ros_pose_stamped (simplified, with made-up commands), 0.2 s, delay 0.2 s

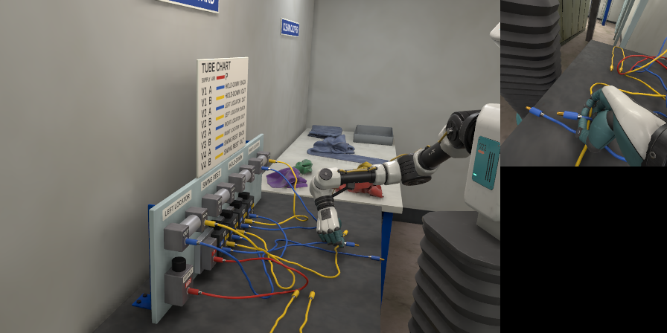R 263 -388 875, -42 15 -90, 34 94 0, 0, tips 18 35 106, 20 51 108, 6 45 63, -10 42 56, -22 42 51. Base. Camera 678 932 1510, -7 -96 -26, -100 6 3
pose: {position: {x: 0.2631, y: -0.3880, z: 0.8753}, orientation: {x: -0.169, y: -0.959, z: -0.037, w: 0.223}}
gripper: {position: 0.0000}
thumb: {thumb_x: 0.0178, thumb_y: 0.0349, thumb_z: 0.1059}
index: {index_x: 0.0198, index_y: 0.0509, index_z: 0.1079}
middle: {middle_x: 0.0063, middle_y: 0.0448, middle_z: 0.0627}
ring: {ring_x: -0.0103, ring_y: 0.0422, ring_z: 0.0564}
little: {little_x: -0.0218, little_y: 0.0416, little_z: 0.0512}
base: {forward: 0.0000, left: 0.0000, turn_left: 0.000}

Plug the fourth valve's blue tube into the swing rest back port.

pose: {position: {x: 0.3196, y: -0.3705, z: 0.8918}, orientation: {x: -0.312, y: -0.923, z: -0.050, w: 0.221}}
thumb: {thumb_x: 0.0188, thumb_y: 0.0467, thumb_z: 0.0997}
index: {index_x: 0.0215, index_y: 0.0386, index_z: 0.0995}
middle: {middle_x: 0.0063, middle_y: 0.0446, middle_z: 0.0628}
ring: {ring_x: -0.0102, ring_y: 0.0429, ring_z: 0.0557}
little: {little_x: -0.0213, little_y: 0.0411, little_z: 0.0517}
base: {forward: -0.0001, left: 0.0001, turn_left: 0.000}
